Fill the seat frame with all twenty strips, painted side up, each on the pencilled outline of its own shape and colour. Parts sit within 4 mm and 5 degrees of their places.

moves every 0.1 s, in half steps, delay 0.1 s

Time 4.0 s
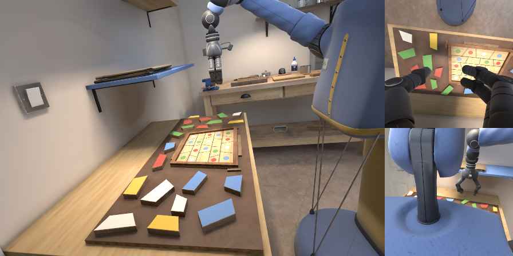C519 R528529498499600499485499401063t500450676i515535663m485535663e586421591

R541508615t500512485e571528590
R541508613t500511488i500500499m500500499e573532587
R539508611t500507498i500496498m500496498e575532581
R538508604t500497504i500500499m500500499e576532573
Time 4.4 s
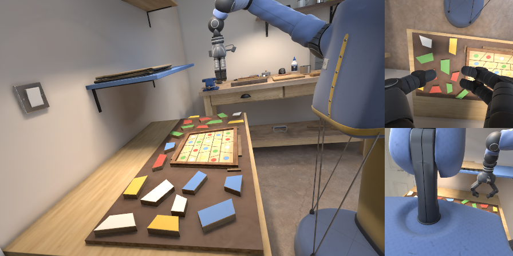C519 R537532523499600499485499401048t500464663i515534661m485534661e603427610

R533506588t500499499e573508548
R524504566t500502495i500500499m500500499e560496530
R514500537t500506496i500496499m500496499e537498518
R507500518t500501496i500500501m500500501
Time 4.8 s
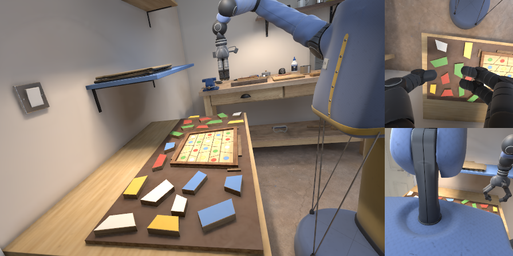C519 R542533539500600499485499401043t500466661i515532659m485532659e616428618

hold
hold
hold
Ri500501500m500501500
hold
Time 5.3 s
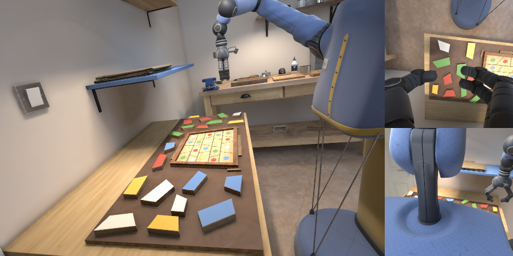C519 R542534540500600500485500401047t500464659i515534660m485534660e616428618

hold
R502496496
R502494494
hold
R502496496
hold
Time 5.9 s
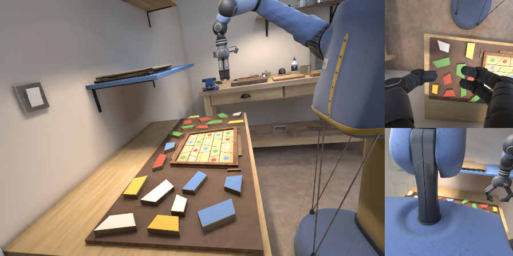C519 R542533539500600500485500401047t500464659i515534660m485534660e616428618

hold
B500502501
B501510505
B501521510
B501532516
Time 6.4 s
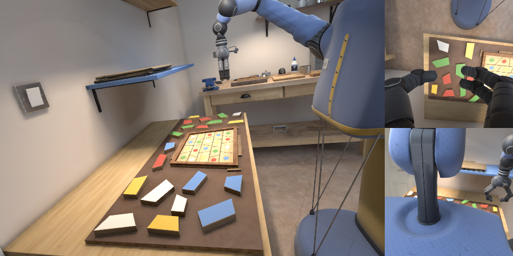C519 R541533536500600499486499401047t500464659i515534660m485534660e612428613

B502542521
B503551525
B502559529
B502564532
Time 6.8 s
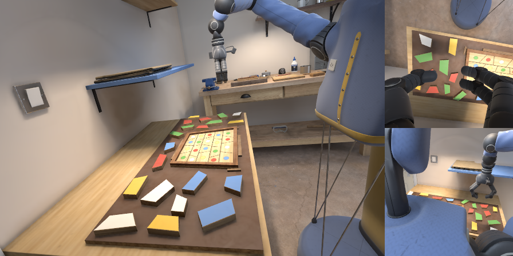C519 R530533502500600500494500400047t500464659i515534660m485534660e597428587

B502566533
B502567533
B503565532
B503561531
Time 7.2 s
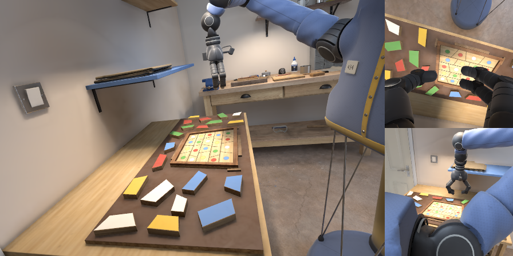C519 R523533465500600500502500400047t500464659i515534660m485534660e580428552

B502555528
B502547523
B502537518
B501527513
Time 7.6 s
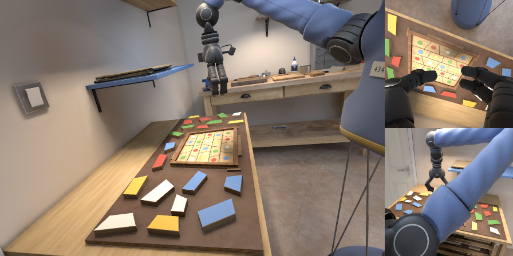C519 R518533432500600500510500400047t500464659i515534660m485534660e569428525

B501514507
hold
hold
hold
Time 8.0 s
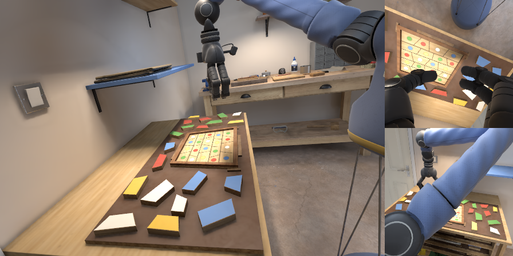C519 R517533425500600500512500401047t500464659i515534660m485534660e568428521

hold
hold
hold
hold
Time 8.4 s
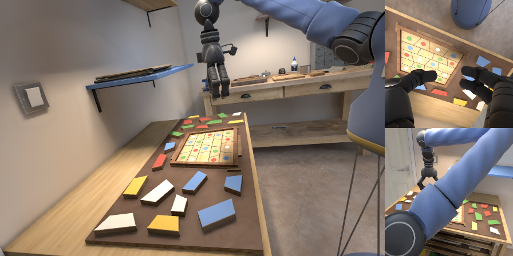C519 R517533424500600500512500401047t500464659i515534660m485534660e567428520

hold
hold
hold
R502498496e498502504
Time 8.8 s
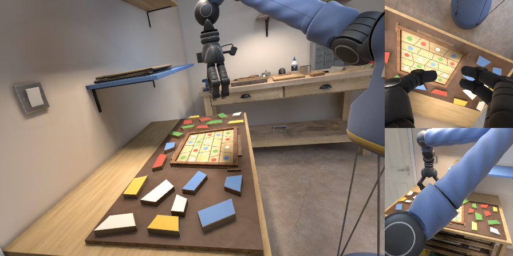C519 R517533425500600500511500401047t500464659i515534660m485534660e567428520

Re496498504
Re494498506
Re494498506
Re494496506
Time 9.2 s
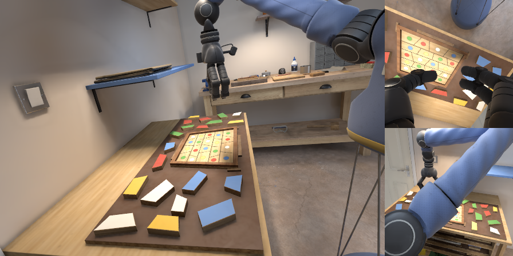C519 R517533424500600500512500401047t500464659i515534660m485534660e566426520

Re492494506
Re492492506
Re490490505
Re490490507
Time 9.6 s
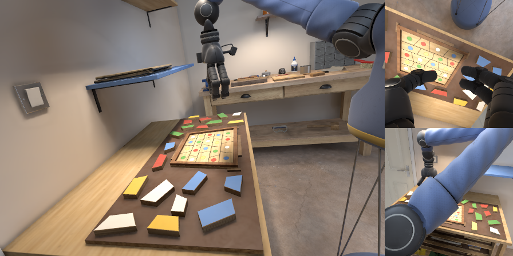C519 R517533424500600500511500401047t500464659i515534660m485534660e564423520

Re488490507
Re488488505
Re488486505
Re486486505
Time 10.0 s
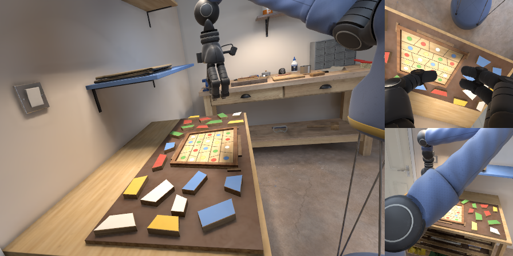C519 R517533424500600500512500401047t500464659i515534660m485534660e561419520

Re486484505
R502498498e486482505
Re484484505
Re484482505
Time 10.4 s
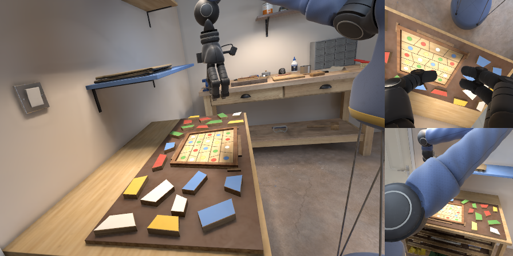C519 R517533424500600500512500401047t500464659i515534660m485534660e558414520

Re484482503
Re484482503
Re484484503
Re484484503
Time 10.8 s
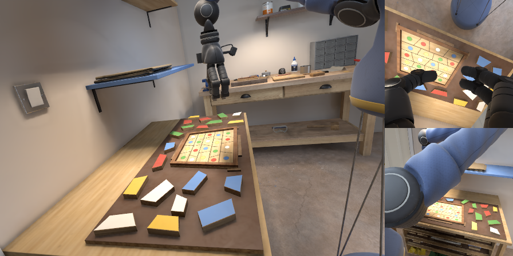C519 R517533424500600500512500401047t500464659i515534660m485534660e554409519

Re484484503
Re484484503
Re484484503
Re484484501
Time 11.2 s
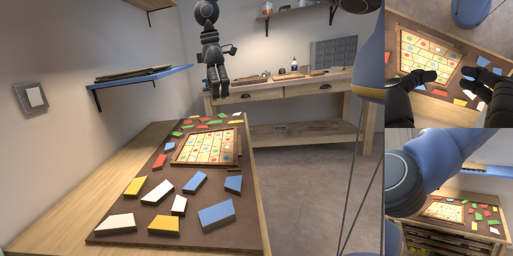C519 R517534424500600500512500401047t500464659i515534660m485534660e550405519

Re484482501
Re486484501
Re486486501
R502496498e486486501
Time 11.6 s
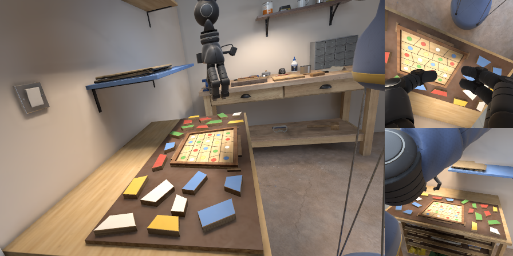C519 R517534424500600500512500401047t500464659i515534660m485534660e546400517

Re486486501
Re486486501
Re486486501
Re488486501
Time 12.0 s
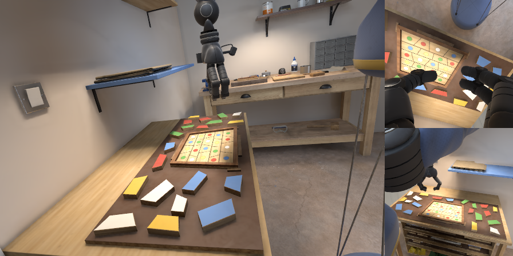C519 R517533424500600500512500401047t500464659i515534660m485534660e542396516

Re490488501
Re492492502
Re492492504
Re494494504
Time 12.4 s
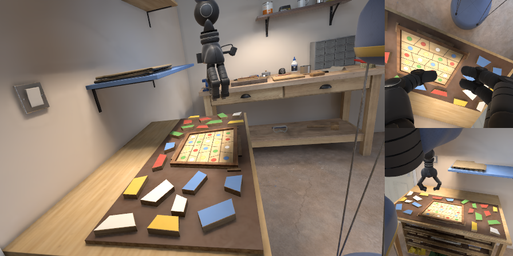C519 R517533424500600500512500401047t500464659i515534660m485534660e539392515

Re494494502
Re496494504
Re496494504
R504496498
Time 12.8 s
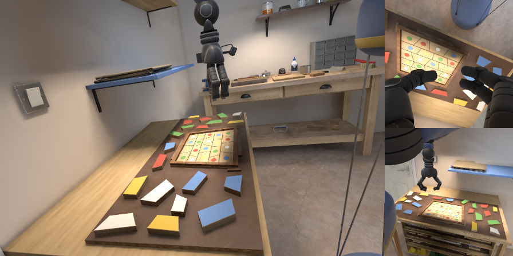C519 R517533424500600500512500401047t500464659i515534660m485534660e537390514

Re500498504
hold
R502494498e500498504
hold
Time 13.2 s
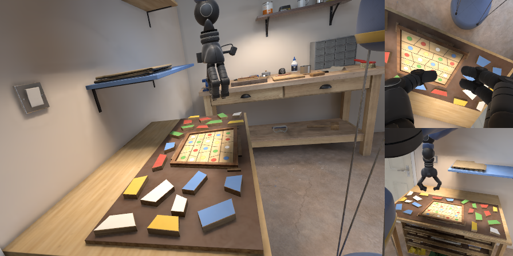C519 R517533424500600500512500401047t500464659i515534660m485534660e537389514

hold
hold
hold
R504496504500498500500e507514516
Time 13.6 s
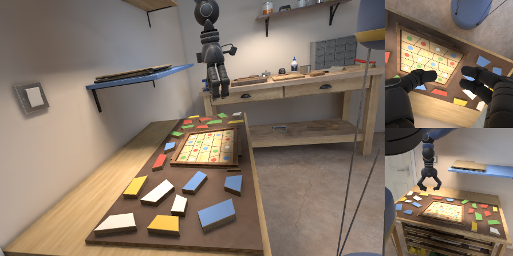C519 R517533424500600500512500401047t500464659i515534660m485534660e537389514

R505496512500494500500e514528531
R508498537500486500500e534548560
R512498563500476500500e559564588
R517498591500466500500
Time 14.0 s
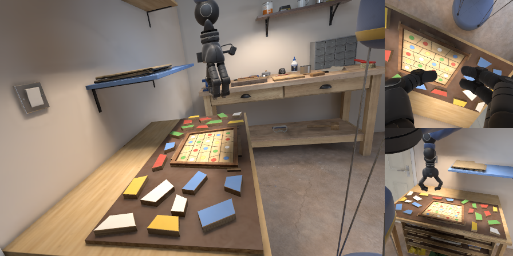C519 R518533432500600500522500402047t500464659i515534660m485534660e544398526

R517496609500458502500
R519496617502454502500
R519498619502454500500e613530591
R519502621502454500500e617532581
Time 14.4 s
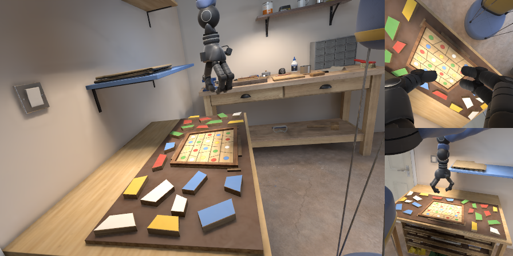C519 R521533454500600499549499413047t500464659i515534660m485534660e567405546

R519506621502454500500e620542575
R519522623502452500500e618556567
R517538623502452500500e611560557
R519556623504454500500e601562546
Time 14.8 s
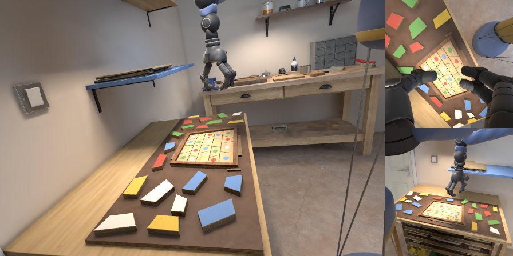C519 R525537481500600498576499435047t500464659i515534660m485534660e592415561

R519566623504454502500e596560536
R519576623504454502500e590558531
R519582623502452502500
R521584623502452502500
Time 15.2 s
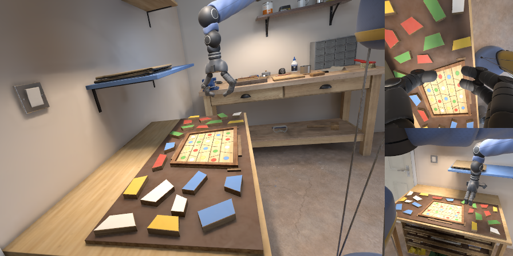C519 R528552508500600499594499465047t500464659i515534660m485534660e611427568

R519586623502454502500
R517582623504456502500
R517576617504458502500
R514566597502462502500
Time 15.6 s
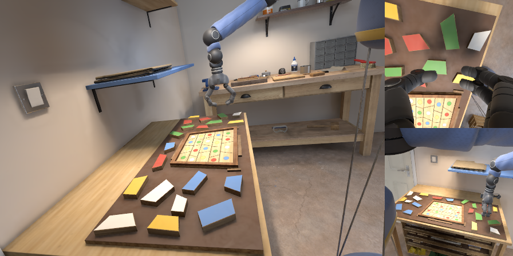C519 R532571534501600499600499499047t500464659i515534660m485534660e621433570

R512556575502472502500
R507538547504482502500
R505522522
R500508506502498502500
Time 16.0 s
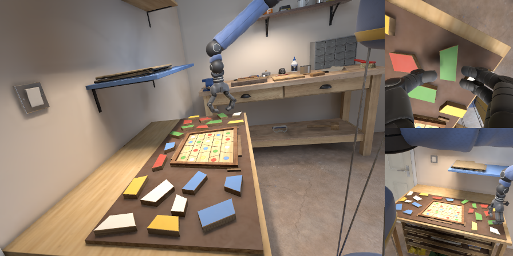C519 R534582549501600499599499517047t500464659i515534660m485534660e621433570

hold
R502496498
hold
hold
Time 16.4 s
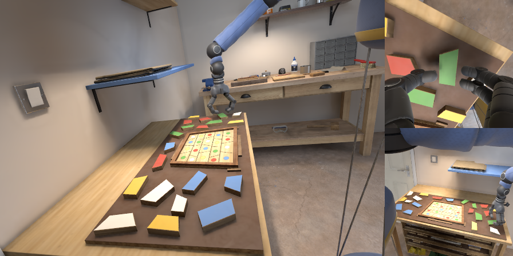C519 R534583549500600500598500517047t500464659i515534660m485534660e621433570

hold
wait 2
R502496496
hold
hold
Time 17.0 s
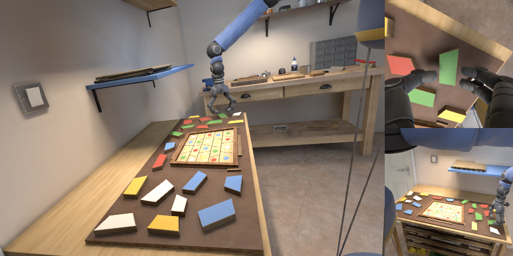C519 R534583549500600500598500517047t500464659i515534660m485534660e621433570

hold
R500502502
R500508504500498500500
R502510504
R500508502
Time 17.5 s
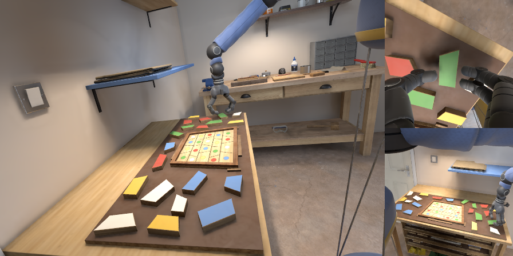C519 R534585550500600500598500518047t500464659i515534660m485534660e619433569

R502510500
R504514500
R504510498
R502500498
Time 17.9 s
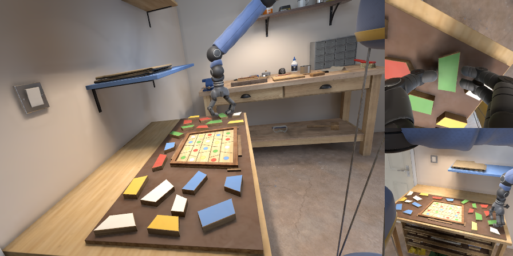C519 R534588550500600500598500518047t500464659i515534660m485534660e617433569

hold
hold
Rt500503500i500497500m500495500
Rt500511500i500489500m500488500
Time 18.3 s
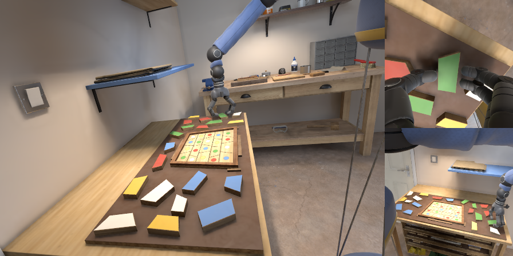C519 R534588550500600500598500518046t500465659i515534660m485533660e617433569

Ri500488500
Rt500502500i500495500m500494500
Rt500501498i500499498m500498498
Rt500503497i500498498m500498498
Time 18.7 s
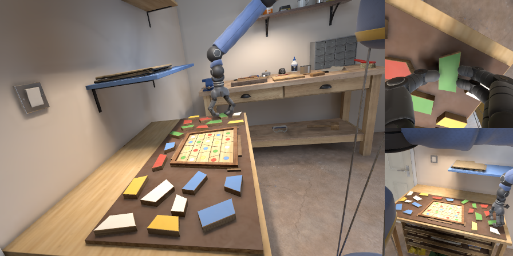C519 R534587550500600500598500518035t500469660i515527661m485527661e617433569

Ri500499499
Rt500504498i500498499m500497499
R502494498t500505498m500496499
R502488498
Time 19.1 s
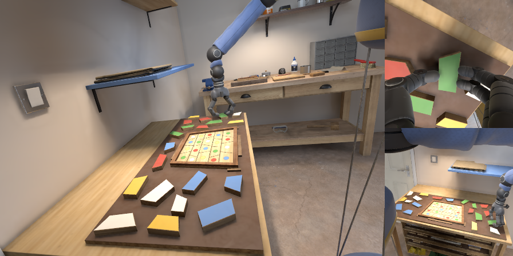C519 R533587550500600500598500518035t500469659i515527660m485527660e617433569

R502480498t500506498i500496499m500495499
R502470496
R500464492
R493462478500502500500t500507497i500494498m500493497
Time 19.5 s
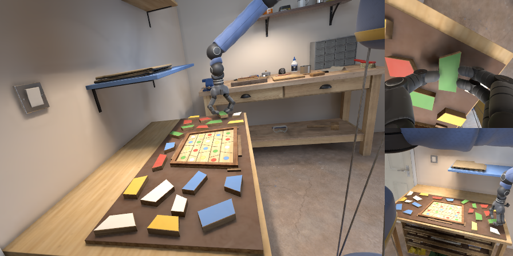C519 R533582550500600500598500518035t500470659i515527660m485527661e621433570

R484466461500504500500
R468478434500506500500e453492489
R459490411500508500500
R452494393500508498500
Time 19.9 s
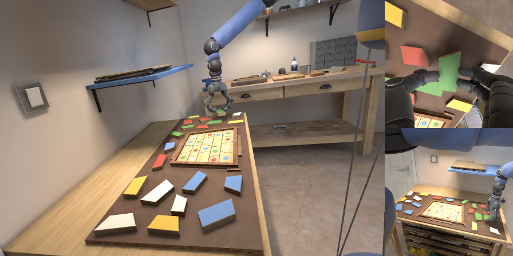C519 R527578537500600500599500514035t500470659i515527660m485527661e613432568

R451494387500510500500
R451496385500510500500
R449496385500510500500
R449494383498510500500
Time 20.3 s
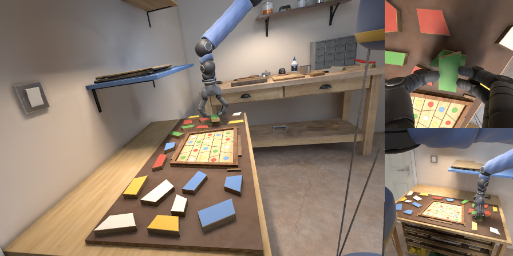C519 R516578513500600500600500507035t500470659i515527660m485527661e590429561

R449496385498510500500
R449496387500510502500
R449496385500510502500
R449494385500510500500
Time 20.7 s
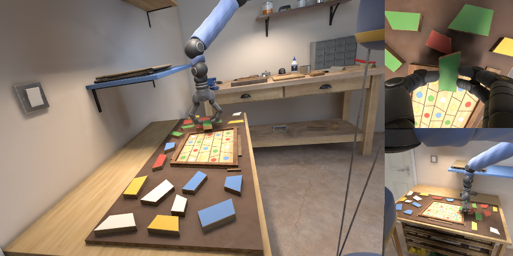C519 R504578488500600500600500499035t500470659i515527660m485527661e568429550

R449494385498510500500
R449496385498510502500
R451496387500510502500e428540438
R449496387500510500500e428542432
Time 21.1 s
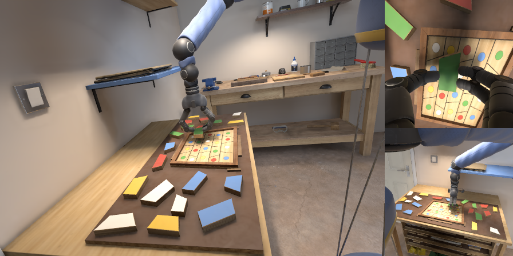C519 R493578463500600500600500491035t500470659i515527660m485527661e549433535

R452498391498510500500e426524425
R454496397498510502500
R459496407500508502500
R469496424500506502500
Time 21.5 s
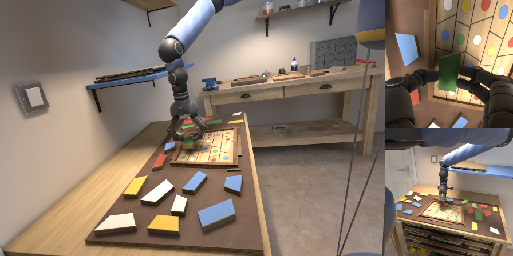C519 R482578439500600500599500483035t500470659i515527660m485527661e535436520

R476500440500506502500
R483502457
R490502469500502500500
R497502484500502500500
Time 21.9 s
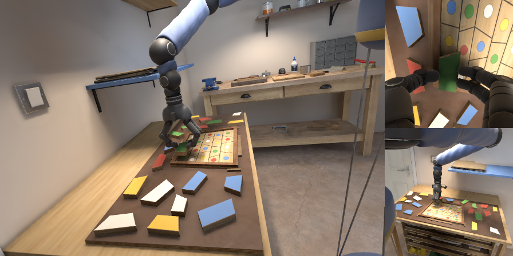C519 R478579432500600500598500481035t500470659i515527660m485527661e529438512

R498500492
hold
hold
hold
hold
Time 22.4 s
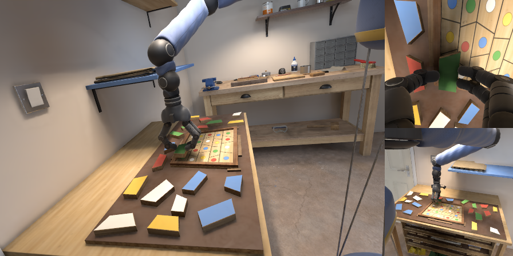C519 R478580431500600500598500480035t500470659i515527660m485527661e528439511

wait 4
R504496498
hold
hold
hold
R502498502
R504500504
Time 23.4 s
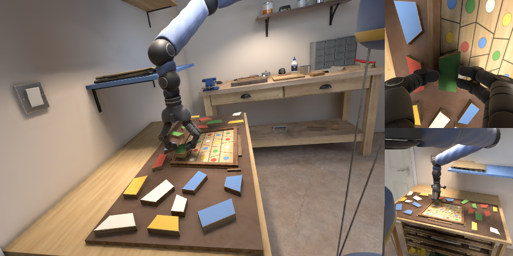C519 R478580431500600500598500480035t500470659i515527660m485527661e528439511

R504506502
R504510498500498500500
R502510498
R500506498
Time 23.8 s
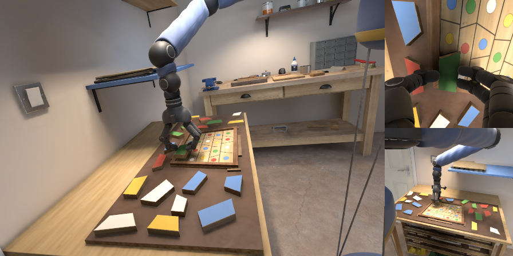C519 R478582432500600500598500481035t500470659i515527660m485527661e528440511

R502508498e496504494
R502510498
R500508496
R498506496
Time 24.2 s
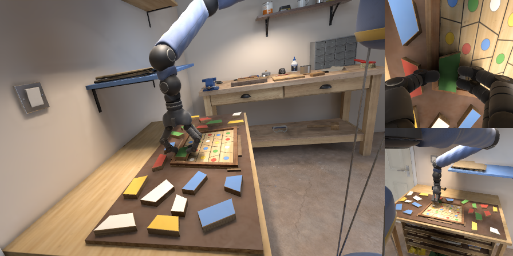C519 R478584432500600500598500481035t500470659i515527660m485527661e528441510

hold
R500500498
hold
hold
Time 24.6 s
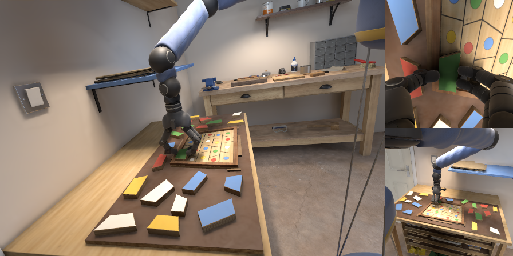C519 R477585431500600500598500481035t500470659i515527660m485527661e527441509

hold
R504498498t500504499i500498500m500497499
Rt500501500i500499500m500499500
Rt500498500i500502500m500502500
Rt500497500i500503500m500503500
